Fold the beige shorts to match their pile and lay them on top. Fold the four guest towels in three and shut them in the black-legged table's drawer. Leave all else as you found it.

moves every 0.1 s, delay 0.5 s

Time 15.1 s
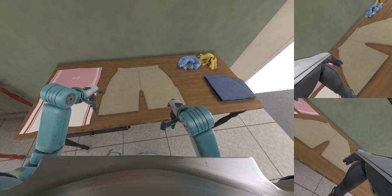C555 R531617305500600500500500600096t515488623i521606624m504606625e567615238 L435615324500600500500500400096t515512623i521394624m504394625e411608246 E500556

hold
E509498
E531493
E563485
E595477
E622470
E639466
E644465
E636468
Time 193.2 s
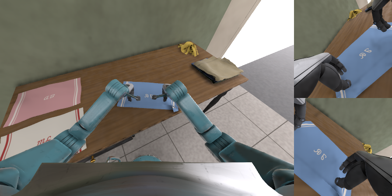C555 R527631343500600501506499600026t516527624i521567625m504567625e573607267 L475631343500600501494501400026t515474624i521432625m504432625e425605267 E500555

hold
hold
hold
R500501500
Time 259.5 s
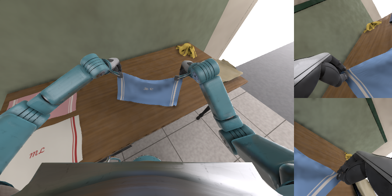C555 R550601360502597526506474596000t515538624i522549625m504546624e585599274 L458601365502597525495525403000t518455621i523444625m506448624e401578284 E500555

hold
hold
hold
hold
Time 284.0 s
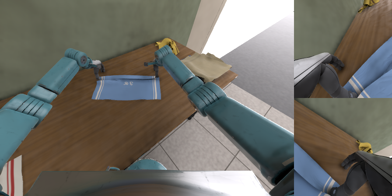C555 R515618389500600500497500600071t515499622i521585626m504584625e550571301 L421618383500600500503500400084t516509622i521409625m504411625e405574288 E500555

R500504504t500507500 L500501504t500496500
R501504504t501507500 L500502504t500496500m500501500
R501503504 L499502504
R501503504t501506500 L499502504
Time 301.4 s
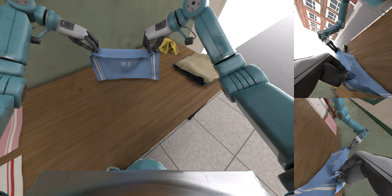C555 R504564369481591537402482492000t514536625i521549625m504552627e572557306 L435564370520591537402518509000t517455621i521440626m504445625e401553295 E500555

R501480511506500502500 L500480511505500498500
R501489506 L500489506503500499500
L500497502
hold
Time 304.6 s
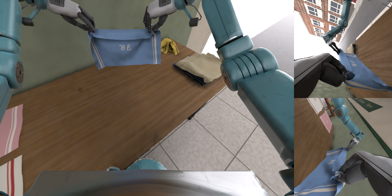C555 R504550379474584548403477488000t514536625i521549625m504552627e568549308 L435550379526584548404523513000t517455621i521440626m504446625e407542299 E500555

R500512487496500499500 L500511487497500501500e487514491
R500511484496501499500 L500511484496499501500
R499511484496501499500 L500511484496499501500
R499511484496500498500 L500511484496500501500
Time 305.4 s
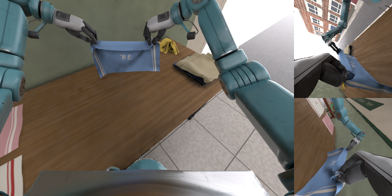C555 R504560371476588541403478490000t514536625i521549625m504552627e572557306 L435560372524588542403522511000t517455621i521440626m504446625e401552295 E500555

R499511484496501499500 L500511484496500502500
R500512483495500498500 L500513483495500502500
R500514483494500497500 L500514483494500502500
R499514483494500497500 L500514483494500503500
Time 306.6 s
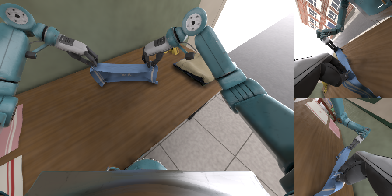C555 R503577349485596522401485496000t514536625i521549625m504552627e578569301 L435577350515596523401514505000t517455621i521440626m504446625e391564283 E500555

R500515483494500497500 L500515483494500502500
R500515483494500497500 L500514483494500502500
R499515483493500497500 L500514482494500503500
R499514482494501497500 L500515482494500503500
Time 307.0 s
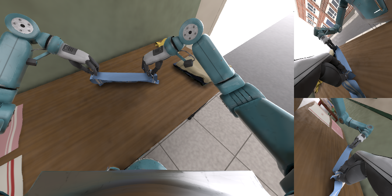C555 R503583342489598514401489497000t514536625i521549625m504552627e579572299 L435583342511598514401510503000t517455621i521440626m504446625e388566279 E500555

R500514482494501497500 L500515483494499503500
R500515483494500497500 L500515483494499503500
R499515483494500498500 L500515483494500503500e494500491
R499515483494500498500 L500515483494500503500
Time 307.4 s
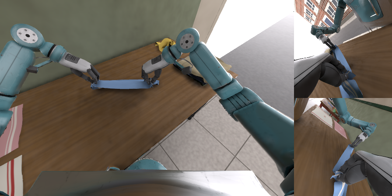C555 R503589334493600505400493498000t514536625i521549625m504552627e580575297 L435589335507600506400507502000t517455621i521440626m504446625e386568275 E500555

R500515483494501497500 L500514483494500503500
R500514485493500498500 L500513485494500502500
R500512488494500499500 L499512488494500501500
R500511489494500500500 L499512489494500500500
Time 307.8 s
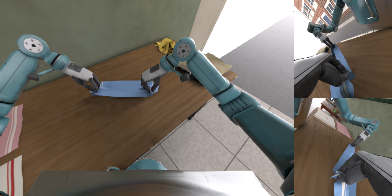C555 R503595326497600496400497500000t514536625i521549625m504552627e581579295 L435595327503600497400503501000t517455622i521440626m504446625e384570271 E500555

R500511489494500500500 L500511489493500500500
R500511489494500500500 L500511489493500500500
R500512489494500500500 L500511490494500500500
R500512489494500500500 L499512489494500500500
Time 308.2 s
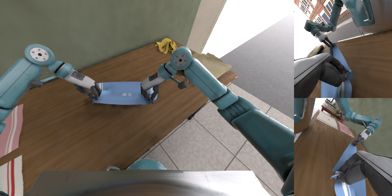C555 R503601320500599488400500500000t514536625i521549625m504552627e581582292 L435601320500599489400500501000t517455622i521440626m504445625e382571268 E500555

R500510490494500500500 L499511490495500500500
R500506494496500500500 L500506494497500500500
hold
R500501500 L500500499
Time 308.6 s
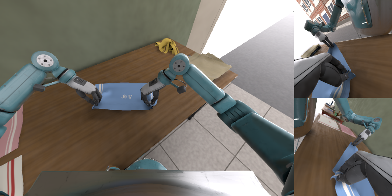C555 R503606315500598479400500500000t514536625i521549625m504552627e581585290 L435606316500598479400500501000t517455622i521440626m504445625e382572266 E500555

hold
hold
L500501500
R500502498502500500500 L500503499501500500500
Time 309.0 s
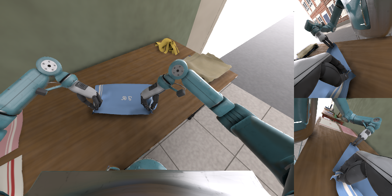C555 R503609312500596474400500500000t514536625i521549625m504552627e581587288 L435609313500597475400501501000t517455622i521440626m504445625e382573265 E500555

R500505497504500500500 L500505498503500500500
R500506497504500500500 L500506497504500501500
R500506497504500500500 L500506497504499501500
R500506497504501500500 L499507497504499500500
R500506497505501500500 L499506497504500500500
R500507496505500499500 L500507497504500500500
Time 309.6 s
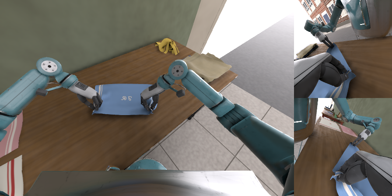C555 R503609312500597475400500500000t514536625i521549625m504552627e582587287 L435610312500597475400501501000t517455622i521440626m504446625e382573264 E500555

R501507497505500499500 L500507497505500500500
R500507498506500500500 L499507497507500500500
R500507498508500500500 L499507498508500500500
R500508498509500500500 L500508498509500500500
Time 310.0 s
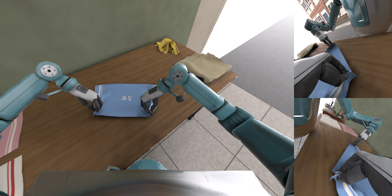C555 R503612311499598481400499501000t514536625i521549625m504552627e584589285 L435612311500598481400500500000t517455622i521440626m504446625e380574260 E500555

R500507499509500500500 L500507499509500500500
R501505499506500500500 L500504499506500500500
hold
hold
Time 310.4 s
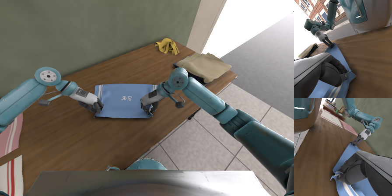C555 R503615310500599490400500501000t514536625i521549625m504552627e586590283 L435615310500599490400500500000t517455622i521440626m504446625e378573256 E500555

hold
hold
R500501500 L500501500
L500502500
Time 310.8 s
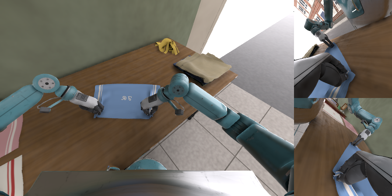C555 R503618310500600500400500501000t514536625i521549625m504552627e587592281 L435618310499600500400499500000t517455622i521440626m504446625e376572253 E500555

R500501500 L500502500
R500501500 L500502500
R500502500
hold
hold
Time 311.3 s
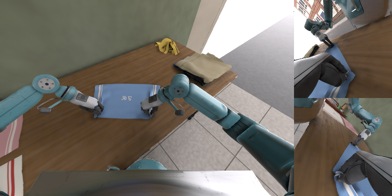C555 R503618310500600500400500501000t514536625i521549625m504552627e587592281 L435618310500600500400500500000t517455622i521440626m504446625e376572253 E500555

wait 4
R501502500t506536482i498481490m501487493 L499502500t502477488i499524489m500508495
R502502500t503512494i500502499m500505498 L497502500t499499498i500506497m500493499
R503502500t501483500i500522502m498525500 L496502500t498526503i501484499m500482500
R504501500t500472500i500530501m496532500 L496502500t498535503i502477500m500477501
R504500500t500469500i500527500m498526499 L497500500t499535502i501474500m500481501
R503500499t500483499i500524497m498517497 L497500500t500518500i500483499m500486500
R503500500t500495499i500511498m499505499 L496500500t500506500i500491499
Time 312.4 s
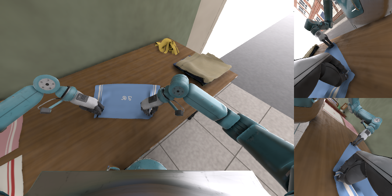C555 R503618310500600500400500501000t514536625i521550625m508552627e587592281 L435618310500600500400500500000t517455621i519440626m504445625e376572252 E500555

R503500500i500503500m500501500 L496500501i500499500
R503500500m501498501 L497500501t500499500i500503501
R503500500 L497500500
R503501500 L497500500
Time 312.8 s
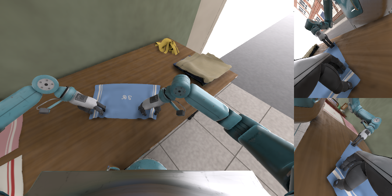C555 R505618310500600500400500501054t515511625i521579626m504583626e589592280 L433618310500600500400500500055t515489624i521417625m504421626e376572252 E500555

R503501499 L497501500
R504502500 L497502500
R504502500 L496502500
R503502500 L496502500
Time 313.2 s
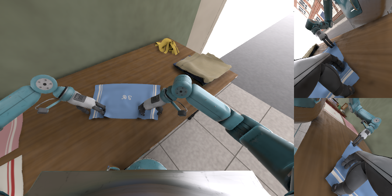C555 R506618310500600500400500501061t515509624i521585625m504585625e590591280 L432618310500600500400500500061t515491624i521414625m504416625e375571251 E500555

R503503500 L496502500
R504502500i500499500 L496502500
R505502500 L496502500i500502499
R504502500m500498500 L496502500
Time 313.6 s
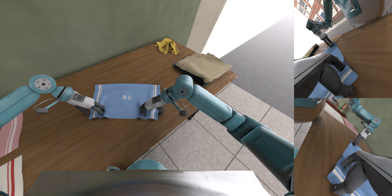C555 R507619310499600500400499501061t515509624i521585625m504585625e591591279 L431619310500600500400500500060t515491624i521415626m504416625e375571251 E500555

R504502500 L496502500
R504502500 L496502500i500501500
R504502500 L496502500
R504502500 L496502500i500501501
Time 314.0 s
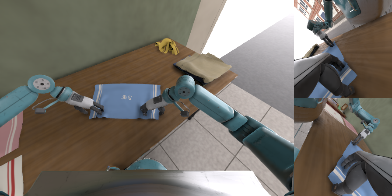C555 R509619310499600500400499501061t515509624i521585625m504585625e592591278 L429619310500600500400500500061t515491624i521414626m504415625e375570250 E500555

Rm499498501 Lm500502501
Ri500498500
L499502500
Ri500499500
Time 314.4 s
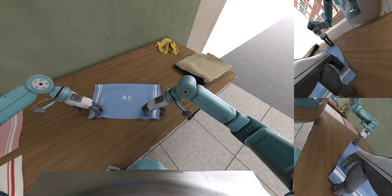C555 R510619310499600500400499501061t515509624i521585625m504585625e594591278 L428619311500600500400500500060t515491624i521416625m504415625e374570250 E500555

R501501501i500501500m500497500 L499501500m500503500
R501495501 L499494500
R500487501 L499486500m500504500
R500480500m500500499 L500481500i500499500m500501500
R500479500 L500480500m500499500
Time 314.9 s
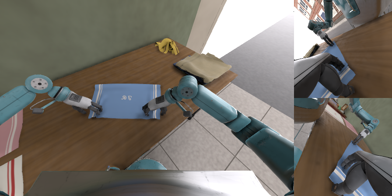C555 R510619309499600501400499500060t515509624i521583625m504585626e594591278 L427619311500600500400500500060t515491624i521416626m504414626e374570250 E500555

R500480500m500502500 L500480500
R501481500500501500500 L499481500500499500500
R507482501500506500500 L494482501500494500500
R514483501500512499500 L488483501500488500500
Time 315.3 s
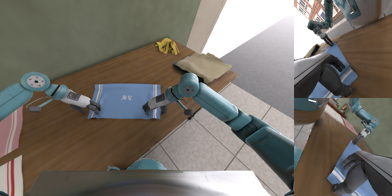C555 R511614309500600500400500501059t515509624i521584625m504583626e594589280 L427614310500600500400500500058t515491624i521417626m504418626e373568250 E500555

R517483501500515499500 L485483501500485500500
R517484501499515500500 L484483502500485500500
R518484501499515500500 L484484502499485499500
R518484501500516500500 L484485501499484499500
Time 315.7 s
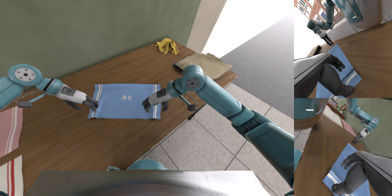C555 R512606310500600500400500504060t515509624i521584625m504584625e594586282 L426606311499600500400499497059t515490624i521416626m504416626e372564250 E500555

R518484502500516500500 L484484501500484500500
R517484501500515500500 L484483502500485501500
R518484501499515499500 L484484502500485500500
R518484502499515499500 L484484502500485500500
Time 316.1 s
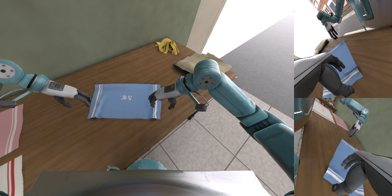C555 R519599310500600500403500526060t515509624i521584625m504584625e600584280 L420599311500600499403500475059t515491624i521416626m504416626e368554244 E500555

R517483502500515500500 L484484501500485500500
R517483501500515500500 L484483502500485500500
R517484501500515500500 L484483501500485500500
R517485501500514499500 L485485501500486500500
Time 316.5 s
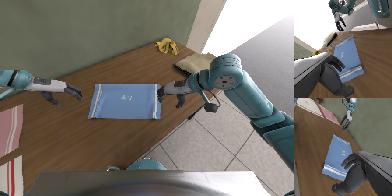C555 R527592311500600500412501547060t515509624i521584625m504584625e606581278 L413592312500600499411499454059t515491624i521416626m504416626e366537237 E500555

R511490501500509499500 L491491501500491500500
hold
hold
L500500500
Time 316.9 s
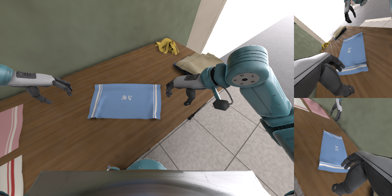C555 R534585311500600499424501565060t515509624i521584625m504584625e610577278 L406585312500600499424499436059t515491624i521416626m504416626e367521232 E500555

hold
R495504500500496500500t500505500i500495500m500495500 L506503499500504500500t500495500i500504500m500504500
R485510499500489500500t501510500i500494500m500497500 L515510498501511500500
R478515498500484500500t500503500i500498500 L523516497501516500500i500504499
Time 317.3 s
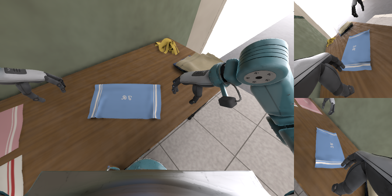C555 R537582312501600499430501571060t515509624i521584625m504584625e611575278 L404582312500600499429499430059t515491624i521416626m504416626e368518231 E500555

R476516497500482501500t500505500i500497500m500497500 L526517497500518500500t500492499i500505499m500503499
R477517497500482501500t500499500i500499500m500498500 L526516497500518500500t500499500i500501500m500501499
R477517497500482501500i500499500 L525516496500518499500
R476516498500482500500t500498500 L524517496500517499500
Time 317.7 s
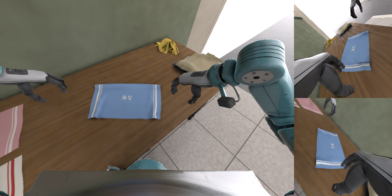C555 R534584311501600499425501566053t515513624i521580625m504581626e609576279 L407584312500600500424500435054t515487624i521419626m504419626e368520232 E500555

R476516498500482500500 L525517497500517500500
R476516498500482501500 L526516497500518500500
R477516497500482501500 L526516497500518500500t500501500
R477516497501483501500 L525516497500518500500
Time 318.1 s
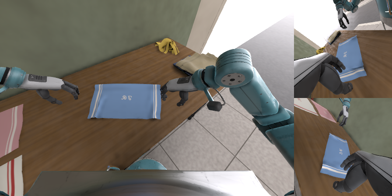C555 R524591310500600499410501544049t515515624i521579625m504579626e604580280 L418591311500600500410500457048t515484624i521421625m504421625e365540238 E500555

R477516497501483501500 L525516497500518500500
R482517498500486500500 L520516497500514500500
R491516500500493500500 L510516498500507500500
R498516500 L503517499
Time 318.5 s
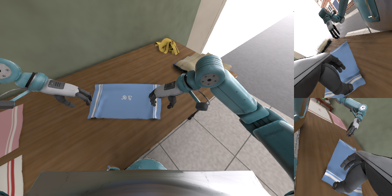C555 R514598309500600499402500519050t515514624i521579625m504579626e596584284 L428598309500600500402500481049t515485624i521421625m504421625e370562247 E500555

R500517499 L500517500
R500517500 L500517500
R500516500 L500516500
R501517500 L500516500
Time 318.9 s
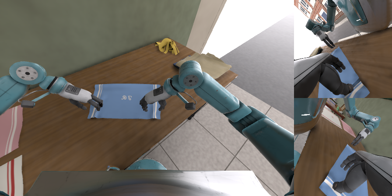C555 R507605308500600500400500500050t515514624i521579625m504579626e590586285 L436605308500600500400500501050t515486624i521421625m504421625e375570253 E500555

R501517500 L500516500
R500513500 L500513500
hold
L500502500
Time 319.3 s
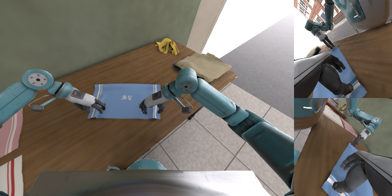C555 R507612308500600500400500501050t515514624i521579625m504579626e591589282 L436612308500600500400500501050t515486624i521421625m504421625e376573252 E500555

hold
L500500500
hold
hold
